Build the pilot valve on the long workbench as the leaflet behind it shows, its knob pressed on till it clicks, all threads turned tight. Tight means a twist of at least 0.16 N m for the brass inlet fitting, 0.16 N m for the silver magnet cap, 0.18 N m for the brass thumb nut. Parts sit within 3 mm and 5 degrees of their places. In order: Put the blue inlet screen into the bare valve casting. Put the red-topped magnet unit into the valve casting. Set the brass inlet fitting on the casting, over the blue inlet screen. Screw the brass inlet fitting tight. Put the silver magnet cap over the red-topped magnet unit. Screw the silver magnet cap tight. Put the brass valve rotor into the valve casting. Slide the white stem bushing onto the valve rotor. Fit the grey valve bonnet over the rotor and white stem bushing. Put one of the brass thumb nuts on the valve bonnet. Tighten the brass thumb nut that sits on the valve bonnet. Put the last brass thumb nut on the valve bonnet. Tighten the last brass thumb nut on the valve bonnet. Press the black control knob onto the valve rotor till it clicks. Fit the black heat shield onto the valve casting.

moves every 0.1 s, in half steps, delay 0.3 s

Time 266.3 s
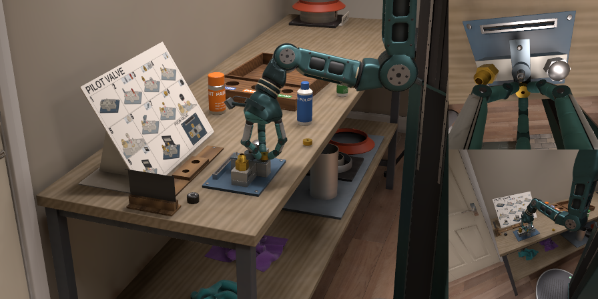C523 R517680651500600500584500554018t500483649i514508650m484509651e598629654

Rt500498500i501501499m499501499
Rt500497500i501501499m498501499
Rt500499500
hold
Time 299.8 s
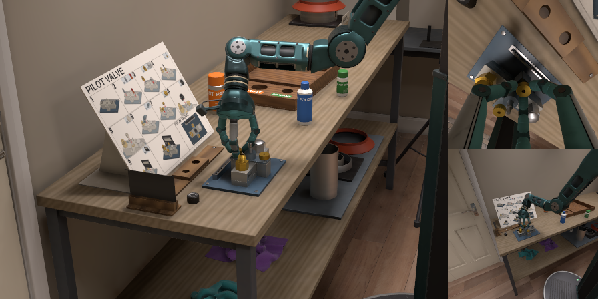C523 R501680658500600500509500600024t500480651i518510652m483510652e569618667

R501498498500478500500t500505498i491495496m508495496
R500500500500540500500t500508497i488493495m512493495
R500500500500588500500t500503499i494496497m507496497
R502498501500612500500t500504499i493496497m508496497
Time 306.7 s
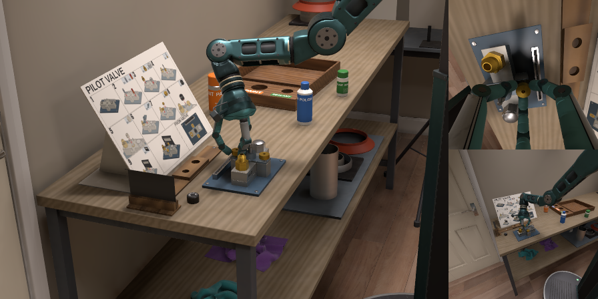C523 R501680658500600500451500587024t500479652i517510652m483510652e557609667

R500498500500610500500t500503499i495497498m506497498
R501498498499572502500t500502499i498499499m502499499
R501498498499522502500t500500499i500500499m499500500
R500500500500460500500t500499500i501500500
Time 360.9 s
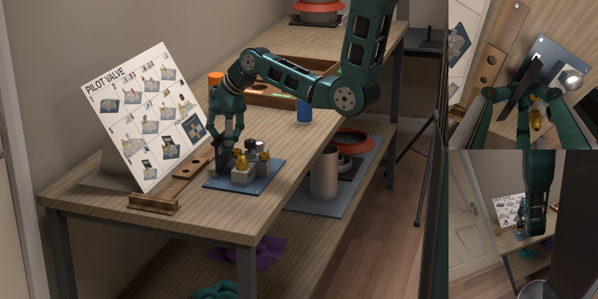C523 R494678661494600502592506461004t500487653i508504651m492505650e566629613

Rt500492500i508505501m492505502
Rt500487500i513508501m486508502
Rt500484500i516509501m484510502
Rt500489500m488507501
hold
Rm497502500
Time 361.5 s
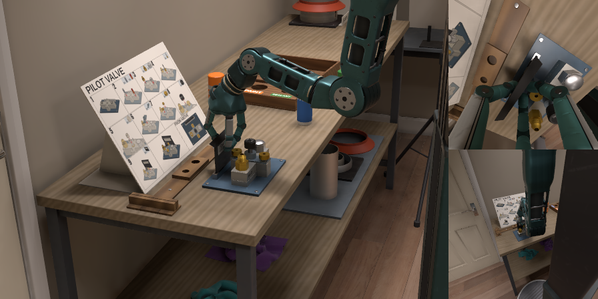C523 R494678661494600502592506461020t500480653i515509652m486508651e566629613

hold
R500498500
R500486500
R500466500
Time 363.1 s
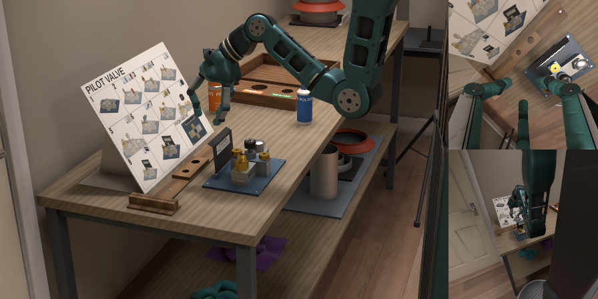C523 R486650644476597504597524493045t500469653i527516652m473515652e567629611

R473474437512470519500
R471474438514470520500
R471474436514470520500
R473474439514472518500
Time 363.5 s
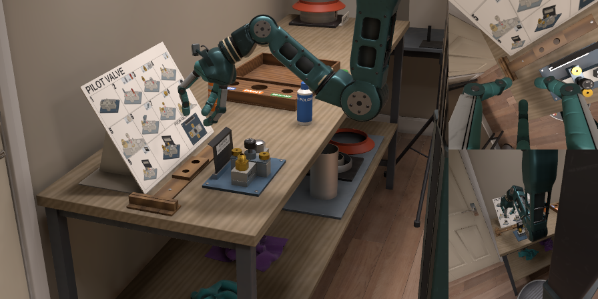C523 R480645632464593504592536513045t500469653i527516652m473515652e570630608

R477478449512476515500
R482484464509482513500
R490492481505490507500
hold
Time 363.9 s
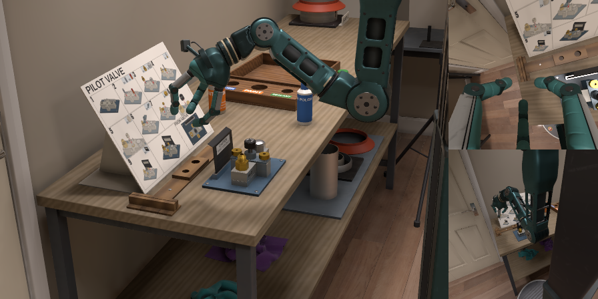C523 R473639618450586505581545538045t500469653i527516652m473515652e572630607

hold
hold
hold
hold
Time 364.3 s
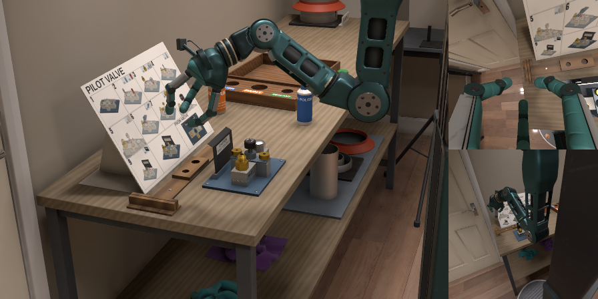C523 R471638614446584504576547545045t500469653i527516652m473515652e572630607

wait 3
R506508515496506496500
R513516530491514491500
R519526548486522484500
R523534561484526480500
R527536567484530478500
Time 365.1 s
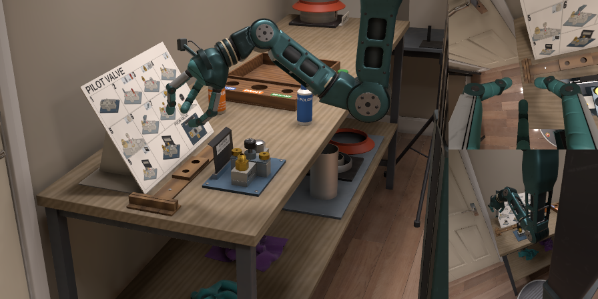C523 R472639616447585504578546542045t500469653i527516652m473515652e572630607

R527536567484532478500
R527538567487532476500
R527538567489532477500
R527536567491534477500
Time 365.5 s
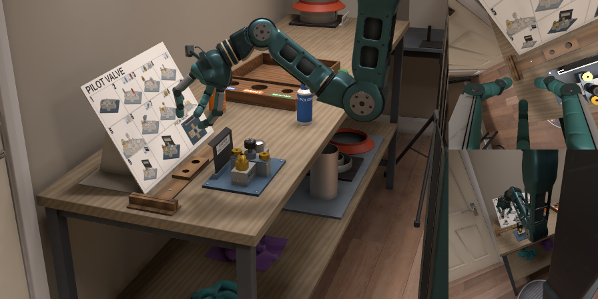C523 R477645628460592503590539521045t500469653i527516652m473515652e571630607

R527538565491534477500
R525538567493534477500
R525538565493532477500
R525542565494532479500
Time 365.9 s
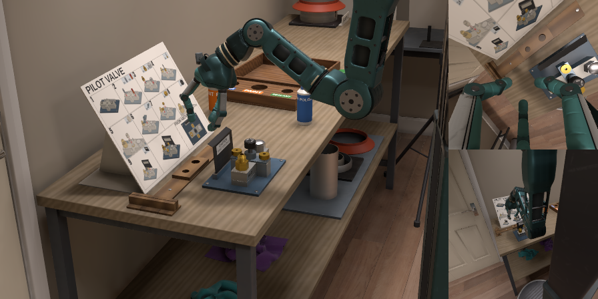C523 R483652640474597502597526499045t500469653i527516652m473515652e567629610

R523548561496530479500
R519548546500524484500
R513546532499518488500
R508546519501510492500
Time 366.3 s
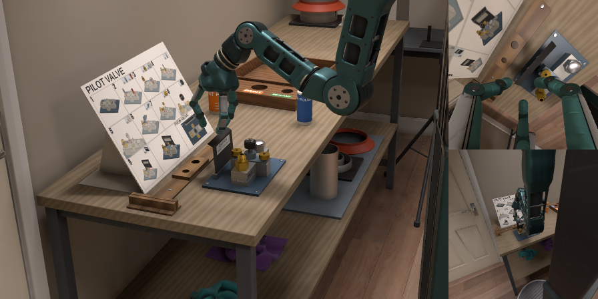C523 R489662655491600500596508473045t500469653i527516652m473515652e562628614

R505546513500506496500
R503542506
R502538502500502500500t500503500i498499500m502499500
R502522498t500505500i496498500m504498500
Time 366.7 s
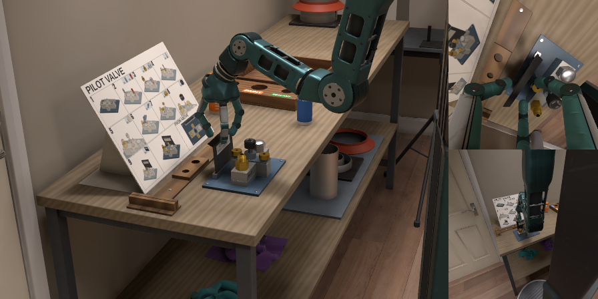C523 R492670661499600500593501462045t500469653i527516652m473515652e560628616

R504508498t500505500
R504500498t500505500i496498500m504498500
R504500498t500505500i496498500m504498500
R504500496t500505500i496498500m504498500
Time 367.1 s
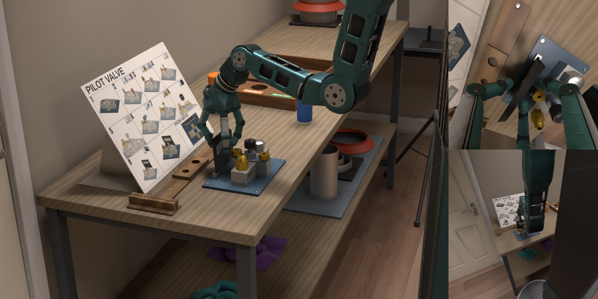C523 R492678662500600500592500461040t500472653i525514652m476514652e561628616

Rt500505500i496498500m504498500
R502500498t500505500i496498500m504498500
Rt500505500i496498500m504498500
Rt500505500i496498500m504498500
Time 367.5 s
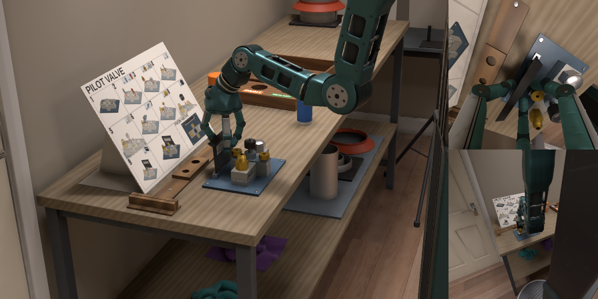C523 R493678662500600500592500461029t500478653i521512652m480512652e562628615

Rt500505500i496498500m504498500
Rt500505500i496498500m504498500
Rt500505500i496498500m504498500
Rt500505500i496498500m504498500
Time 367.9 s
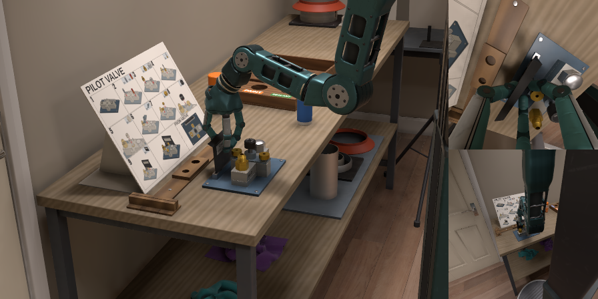C523 R493678662500600500592500461018t500484653i516509652m484509652e562628615

Rt500505500i496498500m504498500
Rt500505500i496497500m504497500
Rt500500499i499500500m505497500
Rm506497499
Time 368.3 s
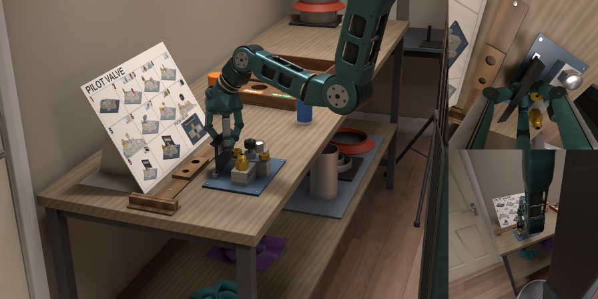C523 R493678662500600500592500461008t500490653i512507653m488507653e562628615

R500500500m506496499
Rt500506498i495497498m505497497
R502498500t500510497i491495496m507496495
Rt500512495i489493494m510494493
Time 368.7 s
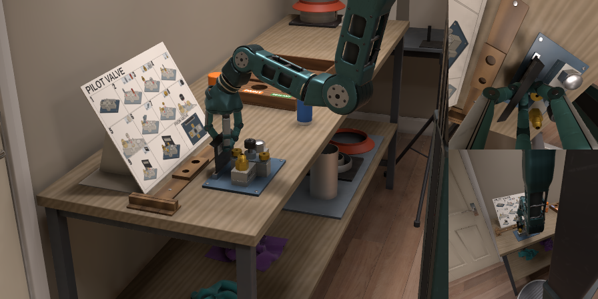C523 R493678661500600500592500461005t500489653i511506653m491505653e562628615

R502498498i492495495m509494494
R502498496t500510495i493496496
R504498496i494496496m508495495
Rt500509495i495497497m507495495
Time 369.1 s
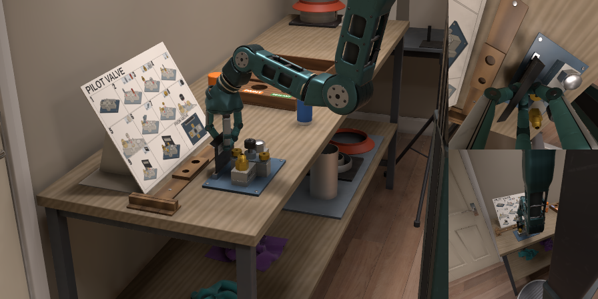C523 R494678662500600500592500461001t500491653i507504652m493504652e562628615

R502500498m507495495
R500502498m507495495
R500502500m507495496
Rm506495496
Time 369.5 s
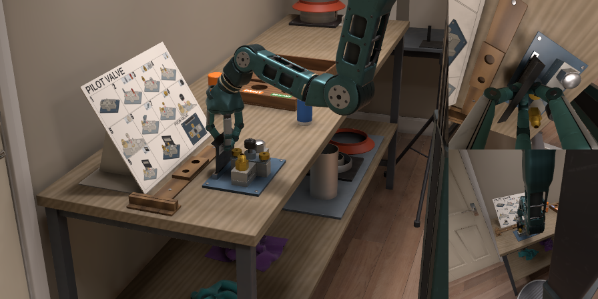C523 R494678661500600500592500461001t500491653i508504652m493504652e563629615

R498500502m506495496
Rm506495496
R498500502m506495496
Rm506494496
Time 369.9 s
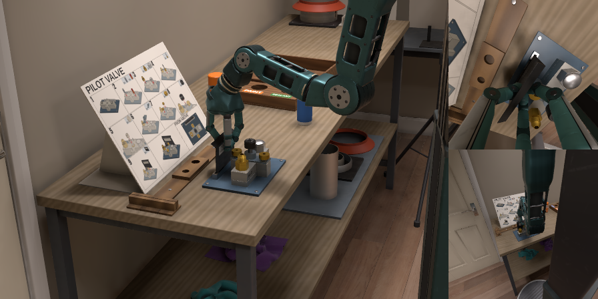C523 R494678661500600500592500461001t500491653i507504651m493504652e563629615

Rm506494496
Rm506494496
Rm506494496
Ri496497497m505494496
